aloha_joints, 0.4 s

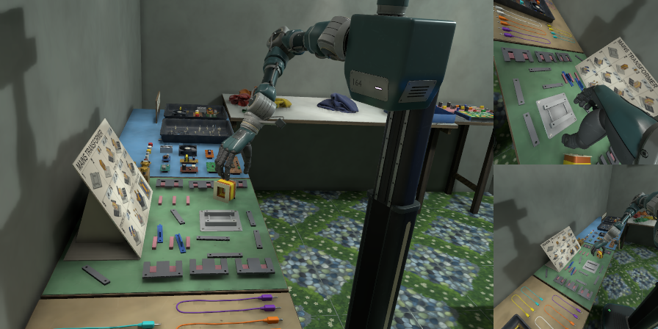R joints -55 80 5 132 9 -33 60, 313 -270 151, 1 0 -100, 96 27 1, 68, tips 15 6 124, 21 88 125, 4 89 125, -12 89 122, -27 91 109. Torso joints 870. Base. Camera 898 802 644, -47 -81 -35, -88 48 7
[-0.954, 1.396, 0.079, 2.299, 0.162, -0.572, 1.047, 0.71, 0.015, 0.006, 0.124, 0.021, 0.088, 0.125, 0.004, 0.089, 0.125, -0.012, 0.089, 0.122, -0.027, 0.091, 0.109, 0.870, 0.000, 0.000, 0.000]

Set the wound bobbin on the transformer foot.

[-1.164, 1.253, 0.357, 2.137, 0.691, -0.357, 0.320, 0.71, 0.015, 0.005, 0.124, 0.021, 0.088, 0.125, 0.004, 0.088, 0.125, -0.012, 0.089, 0.122, -0.027, 0.091, 0.109, 0.869, 0.000, 0.000, 0.000]
